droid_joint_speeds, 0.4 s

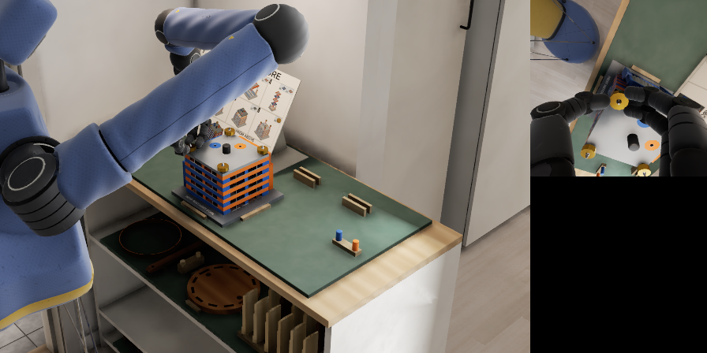R joints 118 8 -100 119 -72 22 163, 534 139 159, 0 -1 -100, 78 62 -1, 20, tips 0 -24 158, 15 17 160, -15 19 161. Torso joints 608. Camera -184 -1652 1247, 40 75 -52, 89 -46 0

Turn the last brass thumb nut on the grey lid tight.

[0.08, 0.00, -0.09, 0.01, 0.13, 0.02, -1.51, 0.77, 0.000, -0.018, 0.001, 0.000, 0.027, -0.001, 0.000, 0.024, -0.001, 0.001]
